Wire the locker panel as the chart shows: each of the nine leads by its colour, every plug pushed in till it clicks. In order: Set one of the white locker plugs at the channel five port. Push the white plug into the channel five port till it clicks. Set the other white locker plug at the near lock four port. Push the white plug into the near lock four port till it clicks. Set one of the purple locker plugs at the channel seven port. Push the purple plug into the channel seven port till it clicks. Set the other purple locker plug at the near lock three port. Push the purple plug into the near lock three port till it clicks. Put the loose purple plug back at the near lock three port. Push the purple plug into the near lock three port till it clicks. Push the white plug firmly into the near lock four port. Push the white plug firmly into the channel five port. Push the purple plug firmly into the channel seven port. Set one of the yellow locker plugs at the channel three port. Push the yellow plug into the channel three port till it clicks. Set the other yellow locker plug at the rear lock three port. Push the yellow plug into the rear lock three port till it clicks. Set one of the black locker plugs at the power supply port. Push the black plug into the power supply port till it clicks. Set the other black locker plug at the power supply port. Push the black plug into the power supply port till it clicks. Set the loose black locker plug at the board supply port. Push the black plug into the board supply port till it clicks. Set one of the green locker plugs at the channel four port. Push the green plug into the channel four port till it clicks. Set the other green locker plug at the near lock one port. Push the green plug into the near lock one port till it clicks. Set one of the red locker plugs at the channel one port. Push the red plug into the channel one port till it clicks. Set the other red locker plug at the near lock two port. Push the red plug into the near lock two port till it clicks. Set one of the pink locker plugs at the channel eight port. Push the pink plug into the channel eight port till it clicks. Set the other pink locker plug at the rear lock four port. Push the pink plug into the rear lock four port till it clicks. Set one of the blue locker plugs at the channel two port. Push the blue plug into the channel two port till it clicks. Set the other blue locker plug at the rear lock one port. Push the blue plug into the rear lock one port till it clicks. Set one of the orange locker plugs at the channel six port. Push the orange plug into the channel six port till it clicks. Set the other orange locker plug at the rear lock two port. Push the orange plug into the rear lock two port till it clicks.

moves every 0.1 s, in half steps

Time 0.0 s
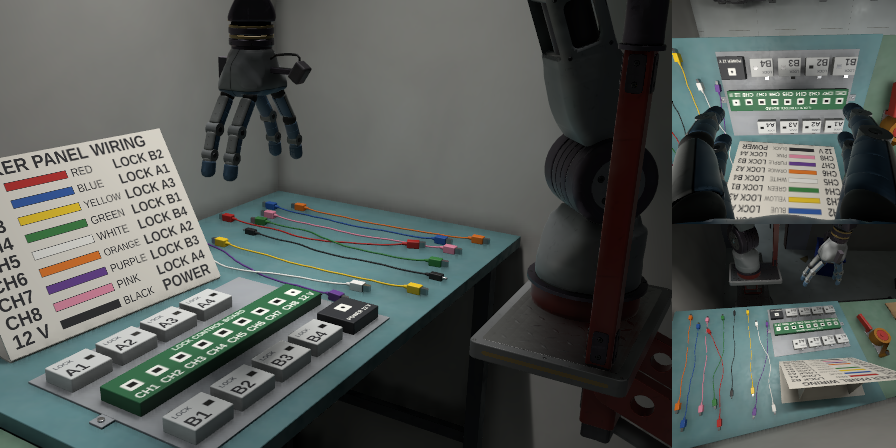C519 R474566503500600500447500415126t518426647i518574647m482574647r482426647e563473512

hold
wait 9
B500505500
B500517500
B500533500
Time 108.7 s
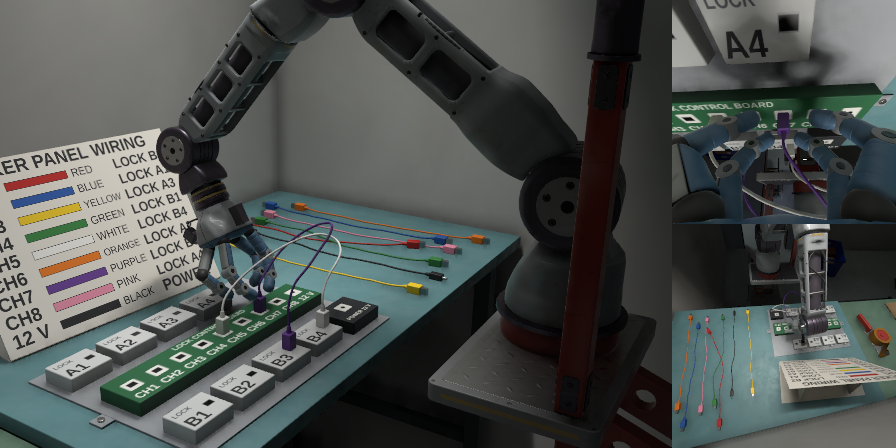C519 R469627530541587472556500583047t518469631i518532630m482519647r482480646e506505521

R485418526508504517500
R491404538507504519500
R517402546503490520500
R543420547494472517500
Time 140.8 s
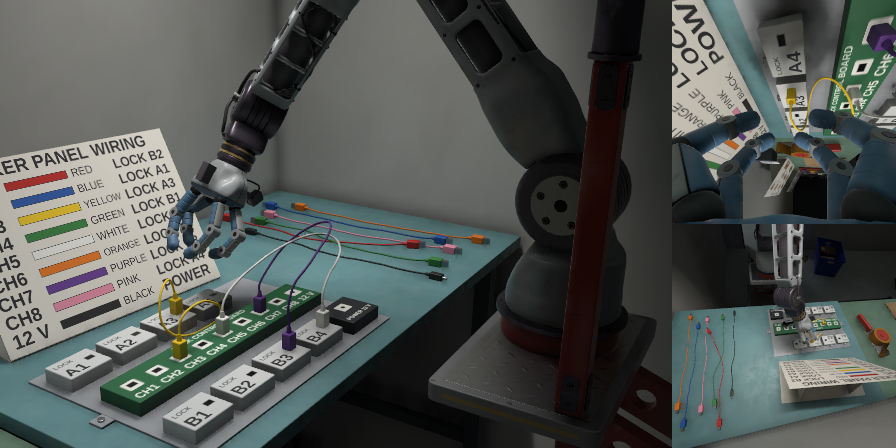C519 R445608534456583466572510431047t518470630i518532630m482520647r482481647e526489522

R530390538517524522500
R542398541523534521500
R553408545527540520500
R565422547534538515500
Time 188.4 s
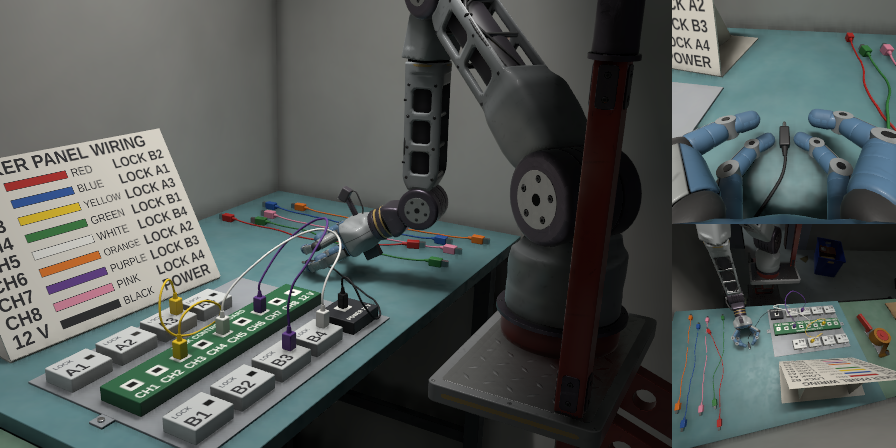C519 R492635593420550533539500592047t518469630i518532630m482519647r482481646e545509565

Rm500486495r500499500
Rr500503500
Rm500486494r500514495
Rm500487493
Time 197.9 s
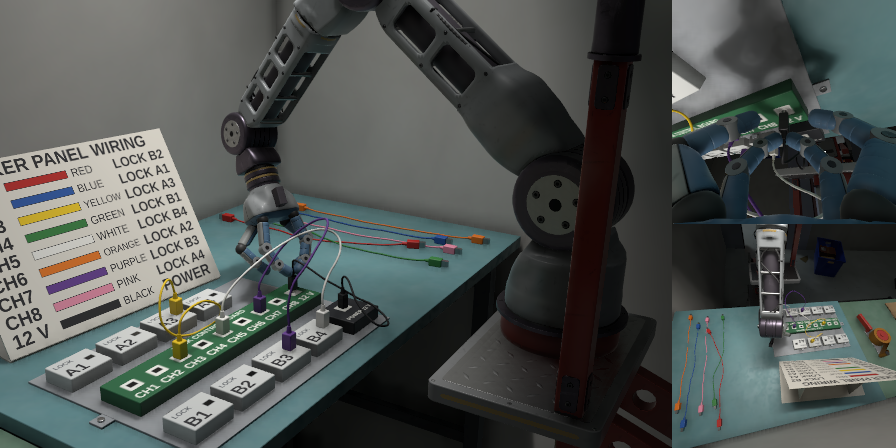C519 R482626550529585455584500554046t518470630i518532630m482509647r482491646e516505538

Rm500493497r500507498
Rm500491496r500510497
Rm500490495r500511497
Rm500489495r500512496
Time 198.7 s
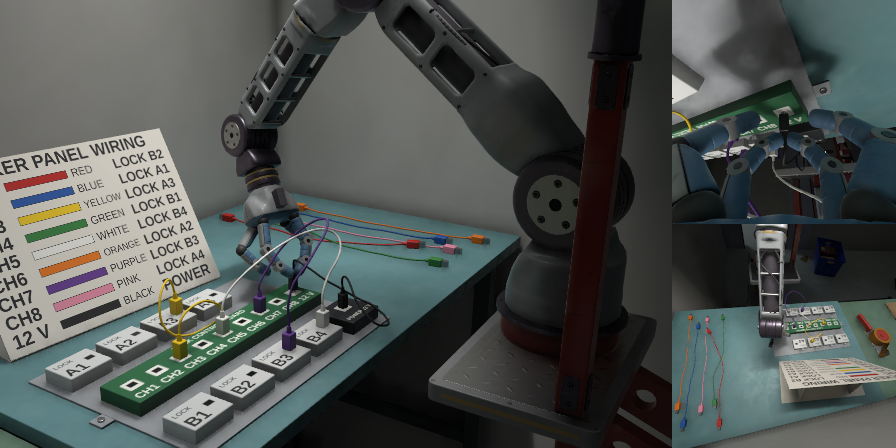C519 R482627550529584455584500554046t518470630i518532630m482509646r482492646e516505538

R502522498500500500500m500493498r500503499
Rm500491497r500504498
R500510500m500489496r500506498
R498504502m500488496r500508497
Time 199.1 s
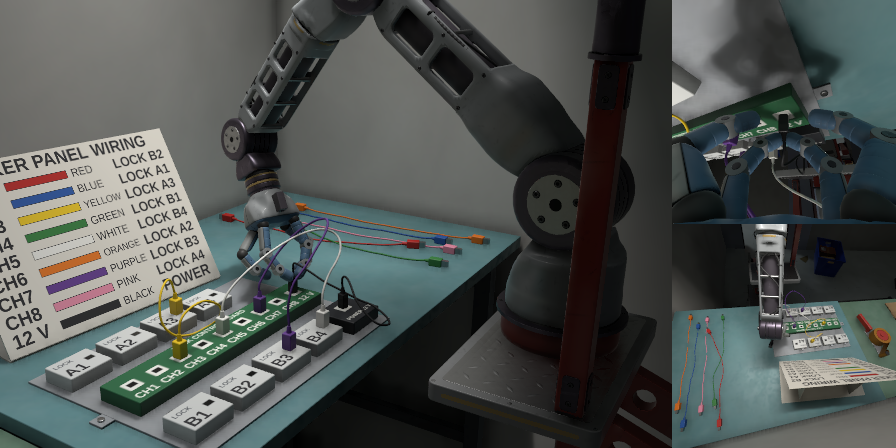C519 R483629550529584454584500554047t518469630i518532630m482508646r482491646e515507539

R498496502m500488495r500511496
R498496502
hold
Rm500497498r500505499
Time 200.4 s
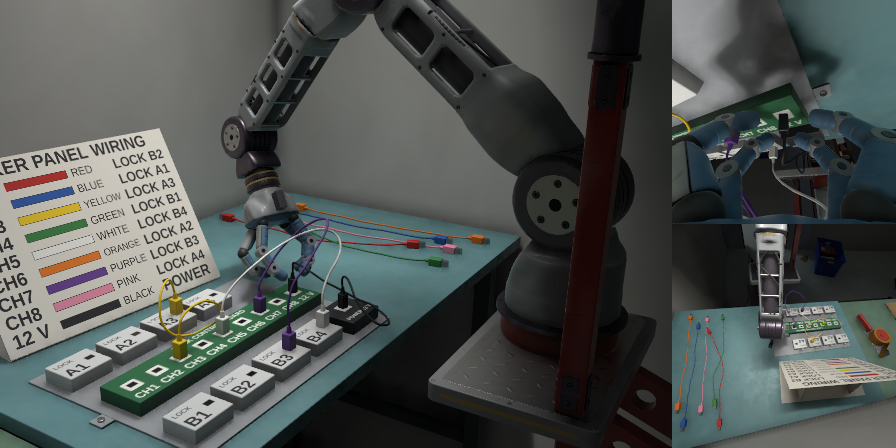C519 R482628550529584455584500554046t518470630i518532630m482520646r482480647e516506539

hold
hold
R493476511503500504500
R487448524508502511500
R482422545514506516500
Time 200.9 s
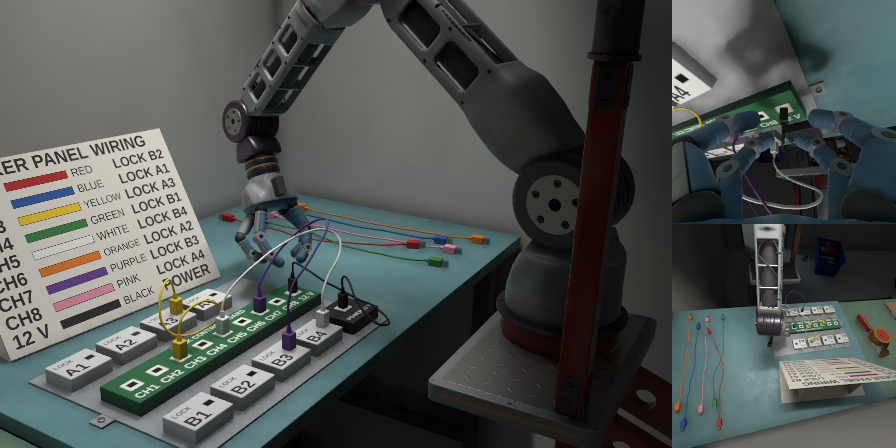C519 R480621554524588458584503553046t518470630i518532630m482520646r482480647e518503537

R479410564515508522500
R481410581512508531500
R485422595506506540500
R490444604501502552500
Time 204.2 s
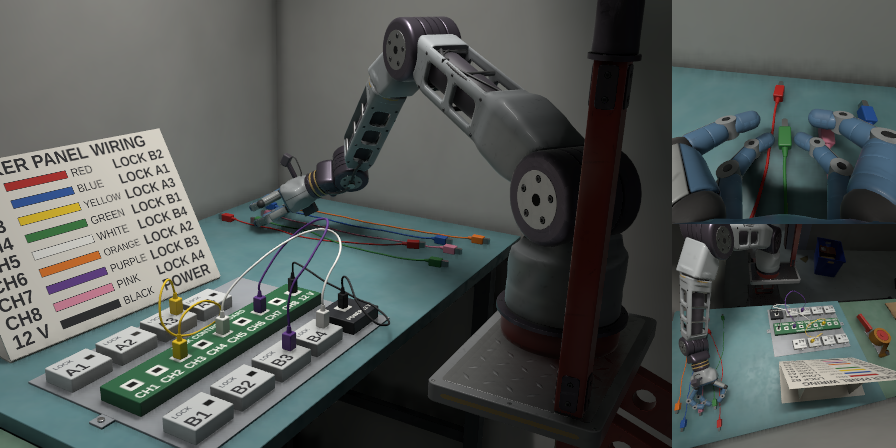C519 R460635659420550533538500593046t518470630i518532630m482520646r482481646e538536578

Rm500486495r500514495
Rm500486495
Rm500486495r500514495
Rm500487494r500513494
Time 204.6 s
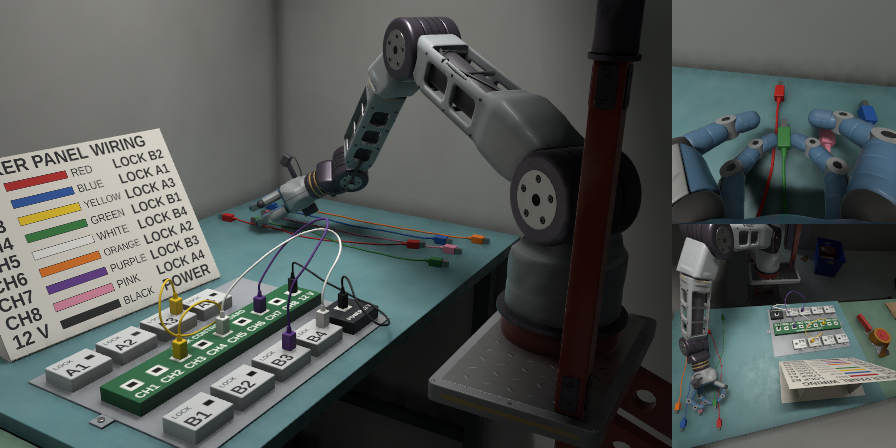C519 R460635659420550533538500593046t518470630i518532630m482513645r482486645e538536578

hold
Rm500487494
hold
hold
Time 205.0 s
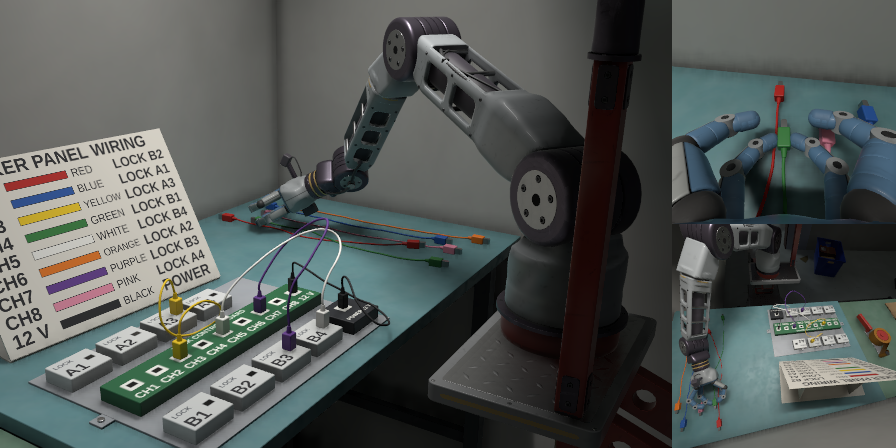C519 R460635659420550533538499593047t518469630i518532630m482513645r482486645e538536578

hold
R497476496
R495446491502498502500
R491412479504494501500
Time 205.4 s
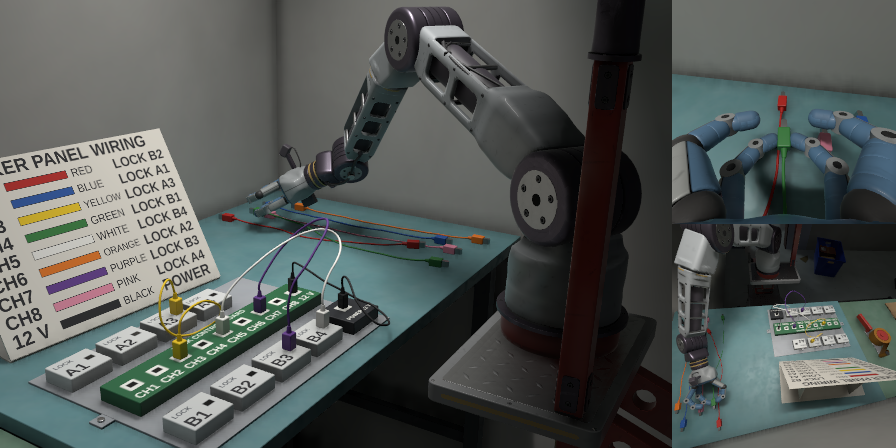C519 R460629658420549533538499593047t518469630i518532630m482513645r482486645e539531576

R485396468504490501500
R480386458504486499500
R477390451502482498500
R478392444502480498500
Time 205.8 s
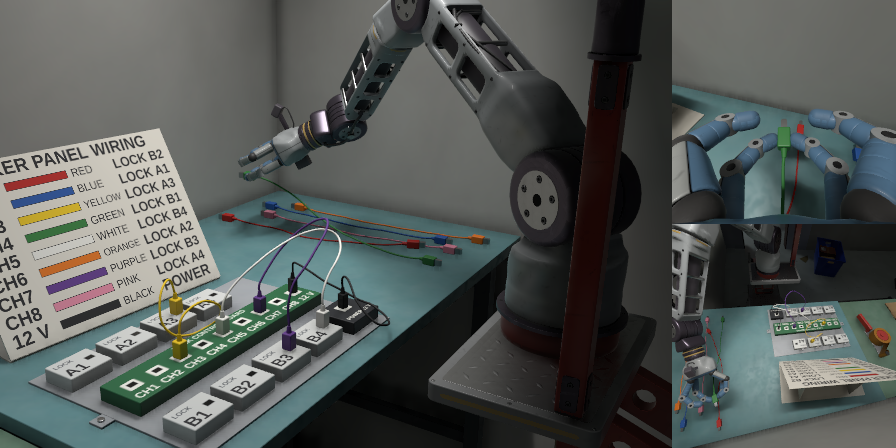C519 R455603647416549525527496596047t518470630i518532630m482513645r482486645e541515567

R478396441501480496500
R475400435501478494500
R474402429503478492500
R475406425502478488500
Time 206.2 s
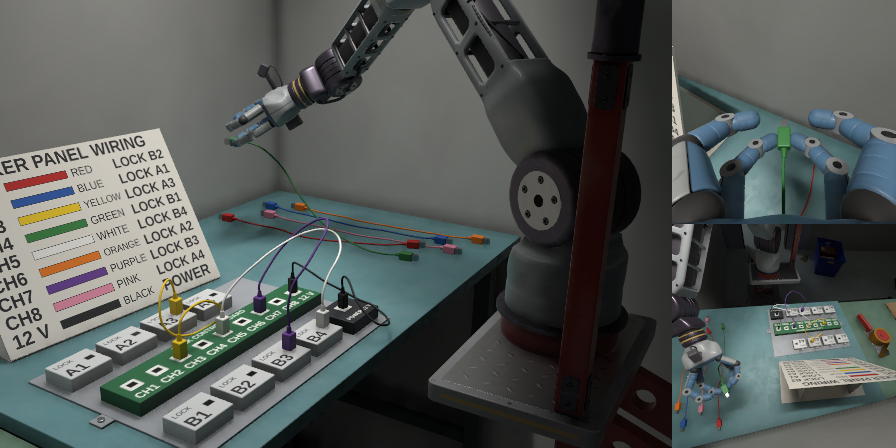C519 R450584635416552515513494599047t518470630i518532630m482513645r482486645e543501556

R475410419504476485500
R476418414504476483500
R475424407503478481500
R478434400505478479500
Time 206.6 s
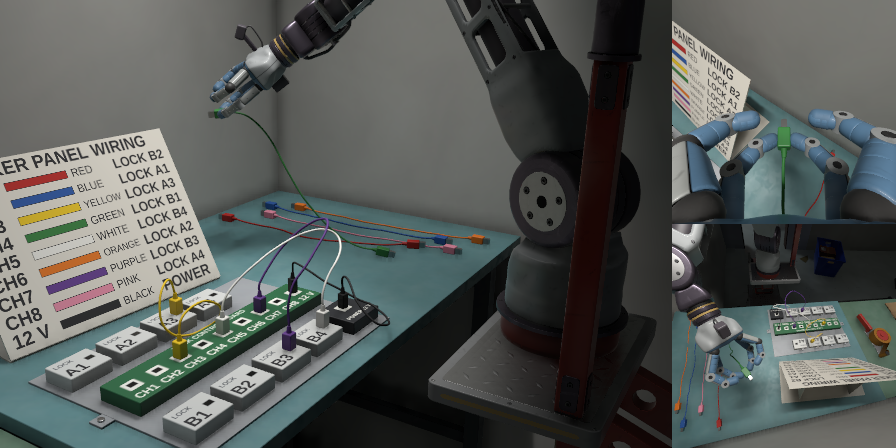C519 R445564613422563502493489599047t518470630i518532630m482513645r482486645e544490542

R481444394505478477500
R485460389504480473500
R488474383504480471500
R491490380506482469500
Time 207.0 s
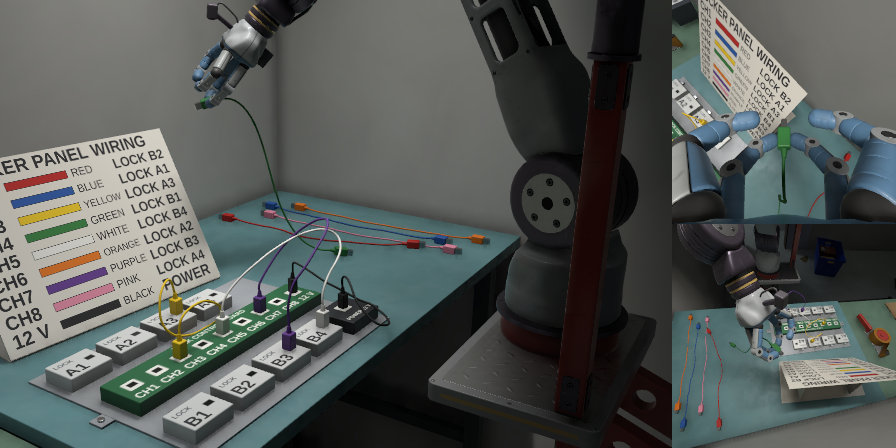C519 R442557591434575494478488597047t518470630i518532630m482513645r482486645e544482528

R495504378507482467500
R497518379507482465500
R500528383509482464500
R502538385511482464500
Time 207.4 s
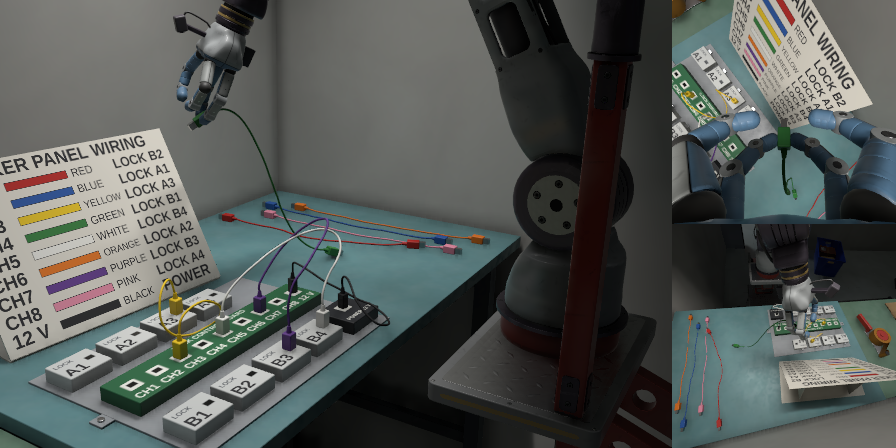C519 R443562562459591493461490592047t518470630i518532630m482513645r482486645e543478516

R504544386513482464500
R507552388515482464500
R509556390517482465500
R511562393518480467500
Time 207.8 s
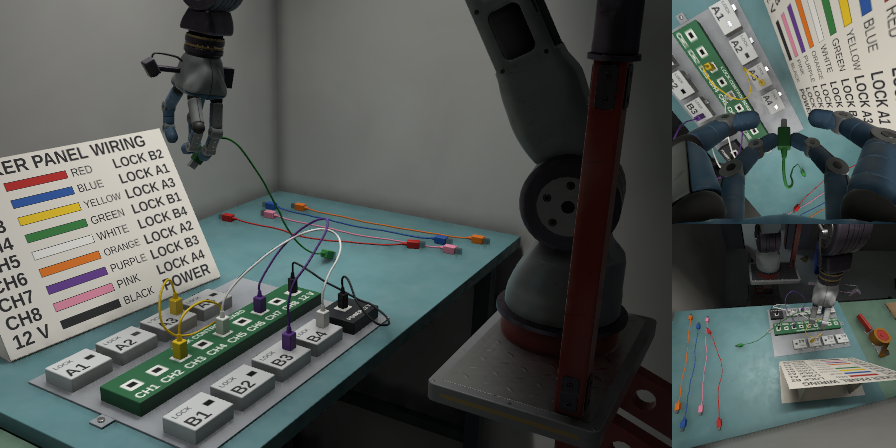C519 R445574538485599501446491584047t518470630i518532630m482513645r482486645e538478506

R514564395520480467500
R514570397522478469500
R514572399524476470500
R514576401522476473500
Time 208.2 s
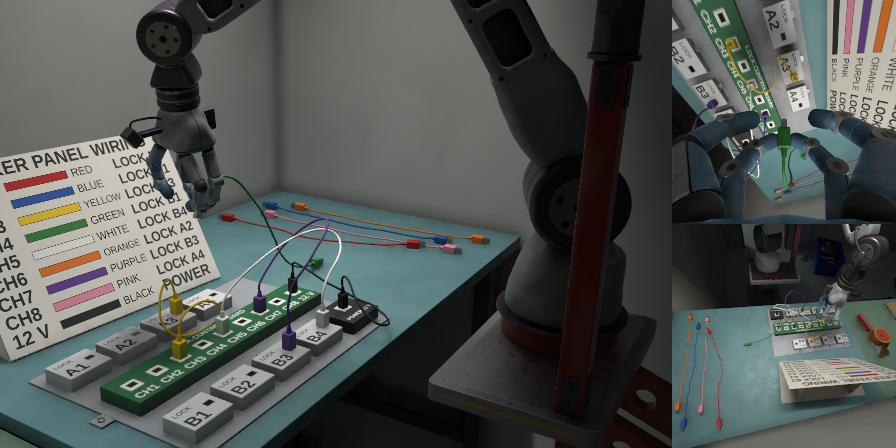C519 R449589516506598518431491572047t518470630i518532630m482513645r482486645e529481496

R517578403523476475500
R518584409523474477500
R516590415521474477500
R513600432515480478500
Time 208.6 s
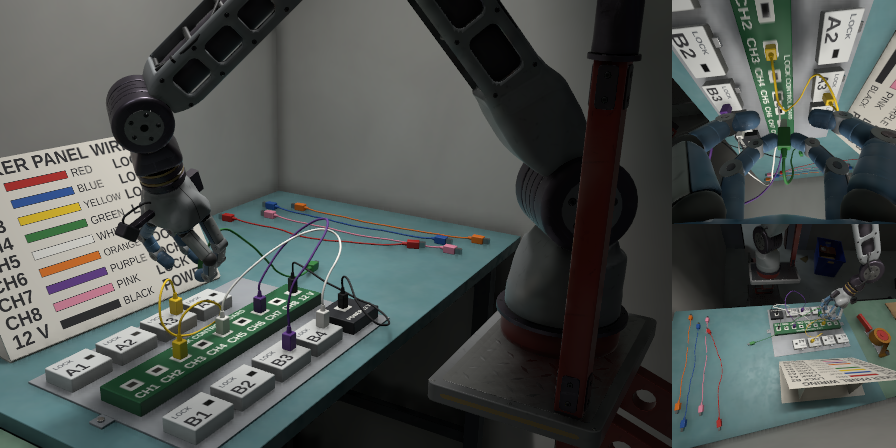C519 R453608497518592536418494556047t518470630i518532630m482513645r482486645e517489484

R510606452509486479500
R505594475506492483500
R501568490503496490500
R500536498
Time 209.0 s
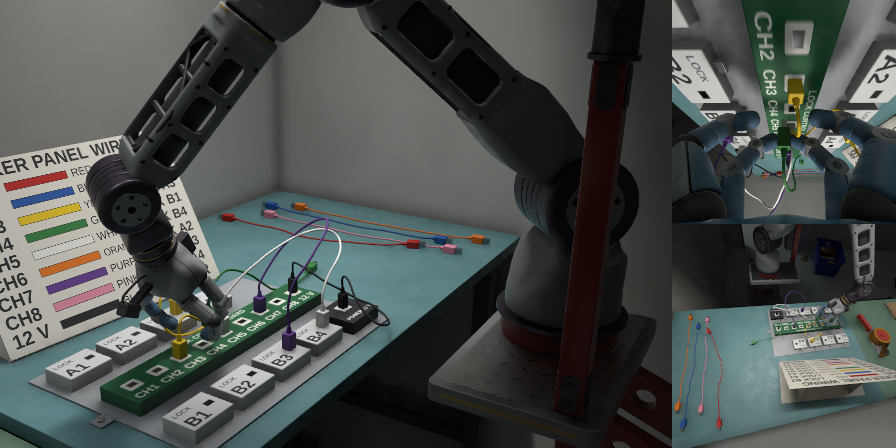C519 R455624493526588541414501552047t518470630i518532630m482513645r482486645e503501477

hold
R500500500500500500500
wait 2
Rm500490498r500509498
Rm500487494r500513494
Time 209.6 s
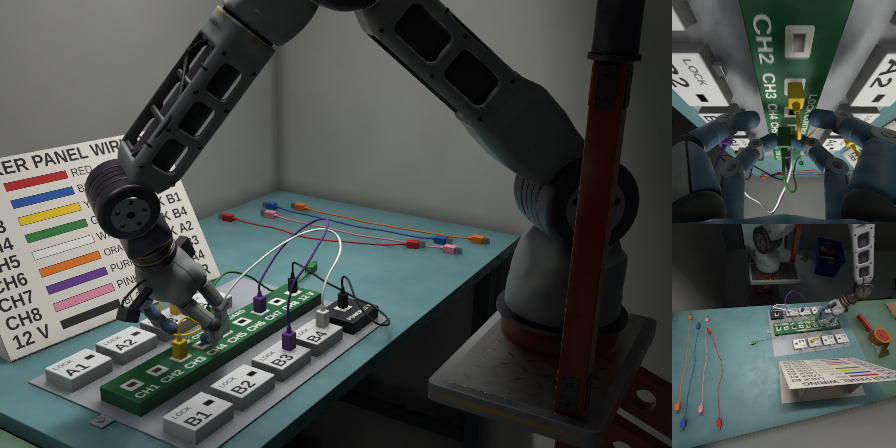C519 R454626493526588541414502552047t518470630i518532630m482513646r482486646e502502477

hold
Rr500514494
hold
hold
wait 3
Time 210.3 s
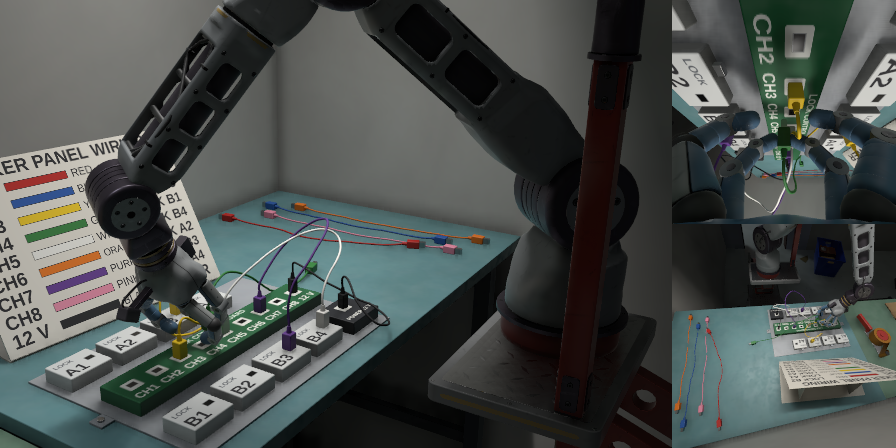C519 R454626493526588541414502552047t518469630i518532630m482513645r482486645e502502477

R488502504504502497500
R481504507506502497500
R485506506504502497500
R494504503
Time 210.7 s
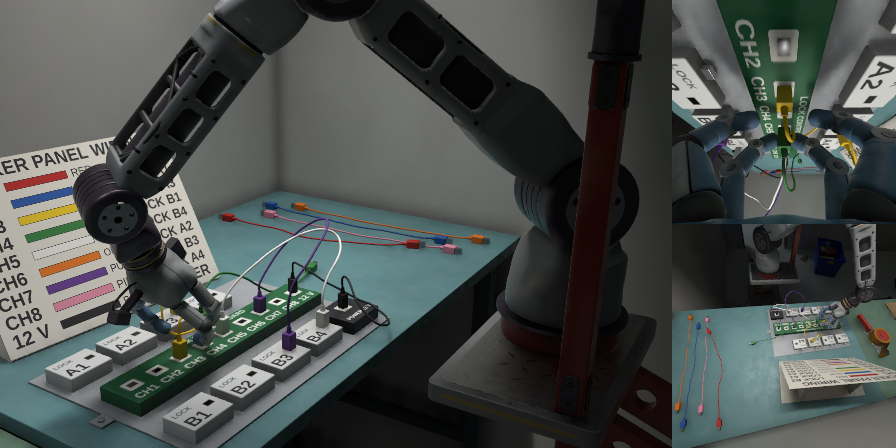C519 R452627494528586542415502553047t518469630i518532630m482513645r482486645e500505477

R500510500
R500514500
R500518500
R500518500
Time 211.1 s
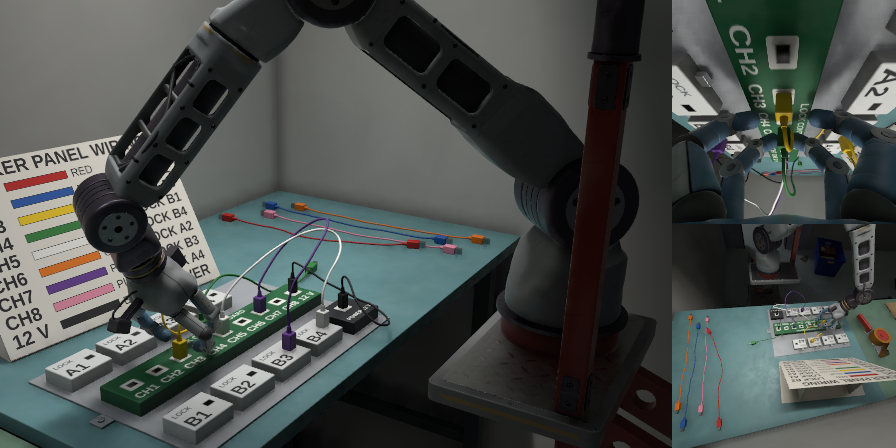C519 R452630494528586542415502553047t518469630i518532630m482513645r482486645e499507476

R500518502
R501518504
R502514502
hold
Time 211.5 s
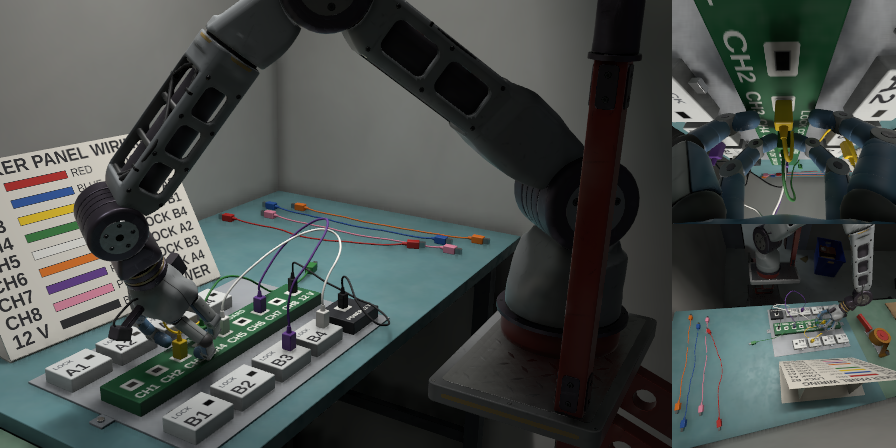C519 R452632494528586543415502553047t518469630i518532630m482513644r482486645e497508476

hold
hold
Rm500506499r500493499
Rr500494499
R500506502m500506499r500494499
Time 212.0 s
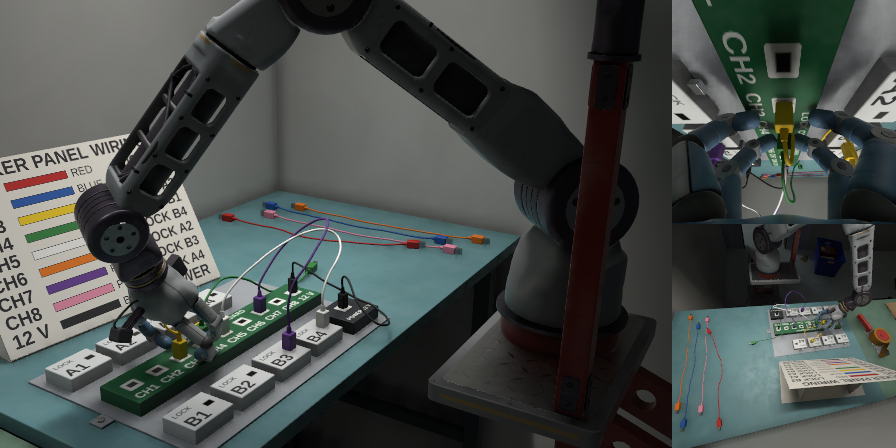C519 R452633494528586543415502553047t518469630i518532630m482516643r482483644e497509476

Rm500508500r500493500
R500500500m500504502r500498502
Rm500501502r500500502
Rm500498502r500502502
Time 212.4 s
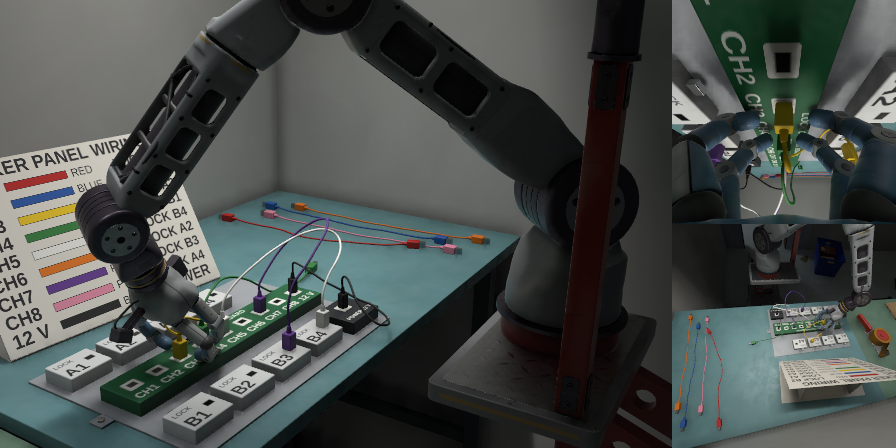C519 R452633494528586542415502553047t518469630i518532630m482522645r482478645e497509476

Rm500498502
Rr500501501
hold
hold
R500474502
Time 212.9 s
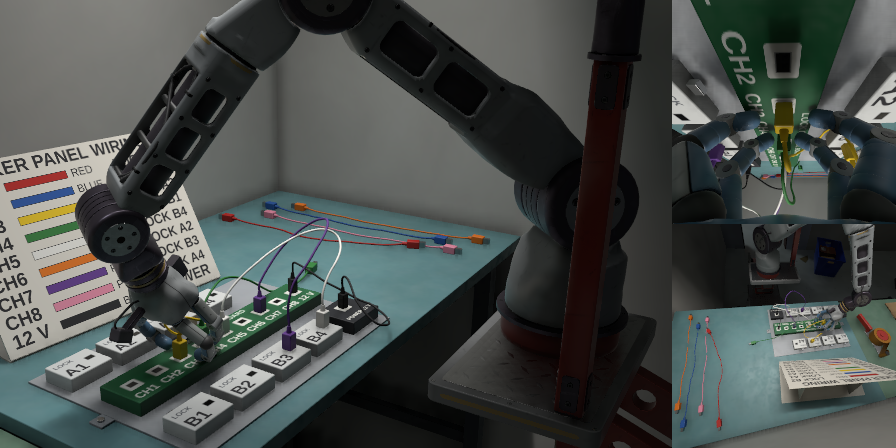C519 R452632494528586542415502553046t518470630i518532630m482520647r482480647e497509476

R500452502
R502462502
R500488500
hold
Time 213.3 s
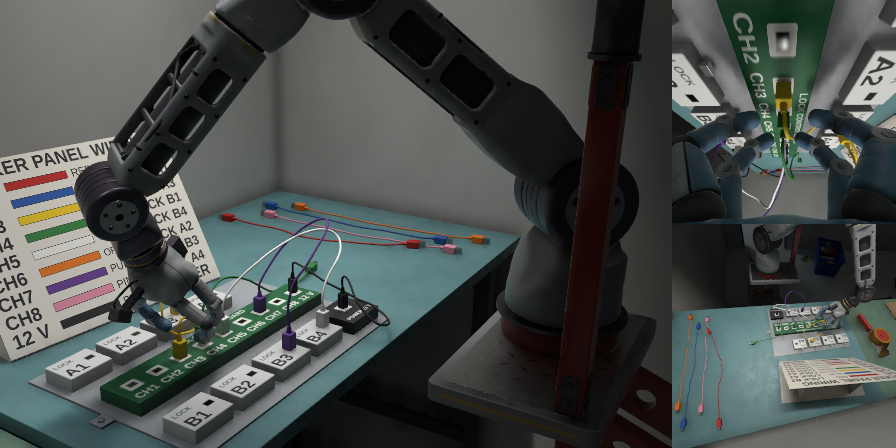C519 R452626494528586542415502553046t518470630i518532630m482520647r482480647e500504477

hold
Rm500492500r500508500
hold
Rm500492500r500508500
Rm500491499r500509499
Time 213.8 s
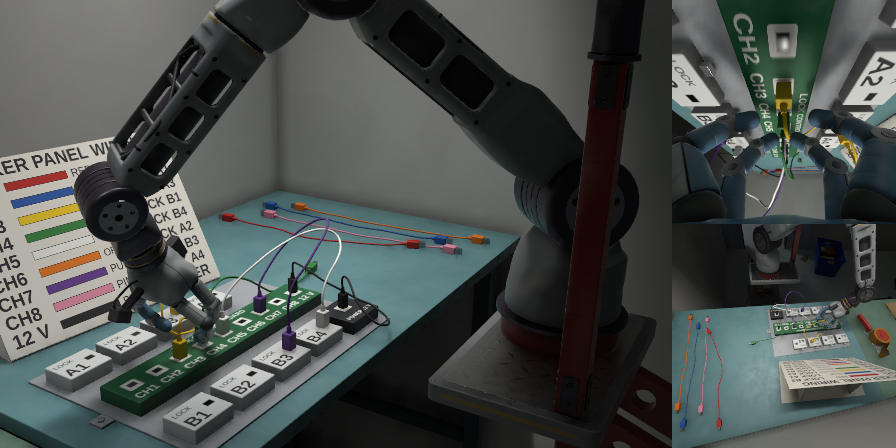C519 R452626494528586542415502553046t518470630i518532630m482513647r482487647e500505477

hold
hold
Rr500508497
Rr500512495
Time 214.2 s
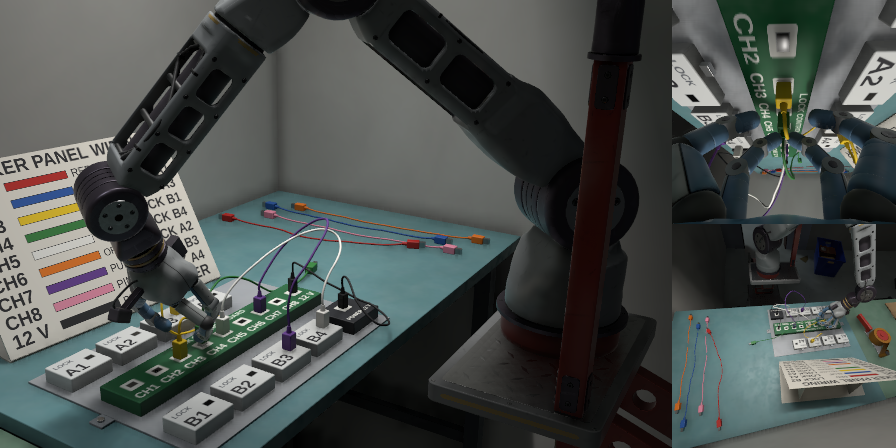C519 R452626494528586542415502553046t518470630i518532630m482511647r482490647e500505477

Rr500513494
Rr500513494
Rr500513494
Rr500513494
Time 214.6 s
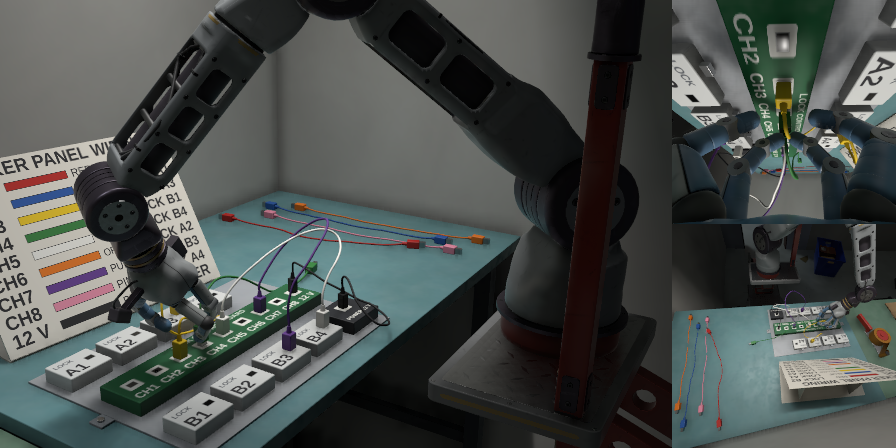C519 R452626494528586542415502553046t518470630i518532630m482513648r482493646e500505477

R502502500
R502508502r500512494
R502516502
R502520502r500510495
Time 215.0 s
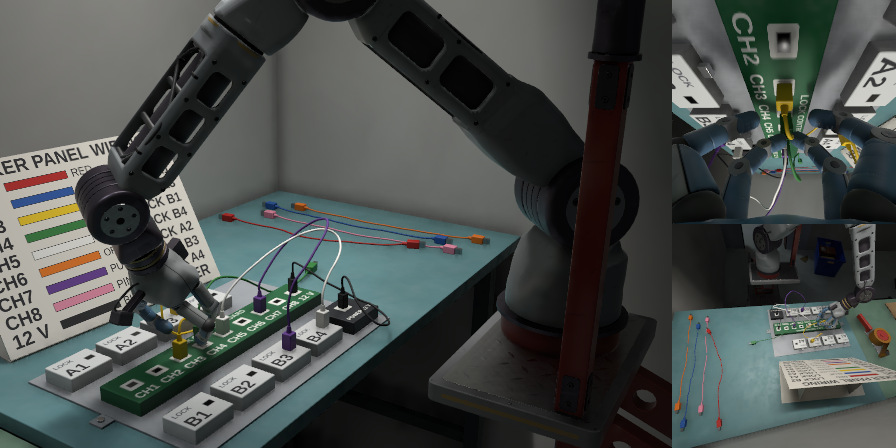C519 R452627494528586543415501553047t518470630i518532630m482515648r482497643e500505477

R502522502r500508497
R501522504m500486495r500504500
R500520502r500502502
R500512500
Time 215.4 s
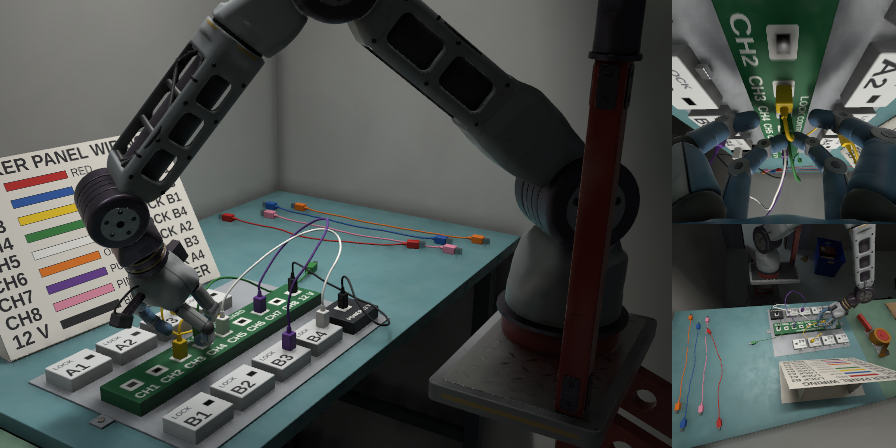C519 R452627494528585544415501553047t518469630i518532630m482515648r482497642e499506477

R500506500r500502502
R502506500r500501502
Rr500500502
R502508502r500499503
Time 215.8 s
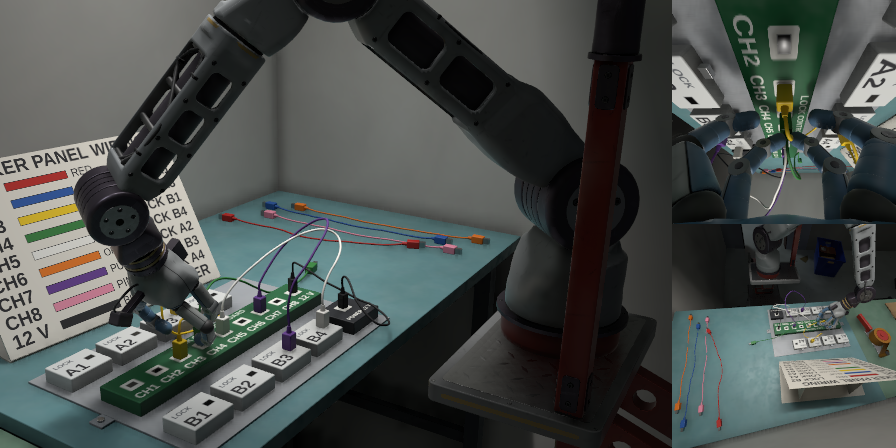C519 R452627494528586543415501553046t518470630i518532630m482514647r482495645e500505477

Rm500488496r500498503
Rr500499502
R500514502r500501500
R500518502r500503498
